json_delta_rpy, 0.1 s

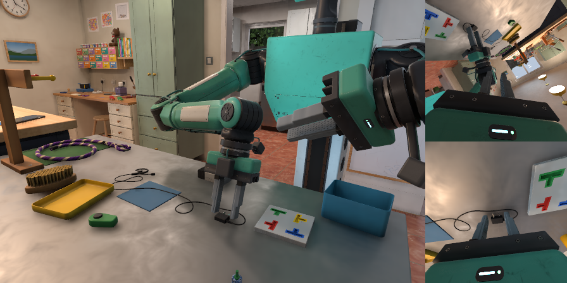R 599 -1 16, 29 3 -96, -10 100 0, 37. L 629 139 227, -5 -92 -40, 69 -32 65, 20. Camera 1002 281 318, -75 -59 -28, -62 78 1

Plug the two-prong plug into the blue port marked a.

{"right": {"position": {"x": 0.6, "y": -0.2, "z": -0.1}, "grip": 0.20}}
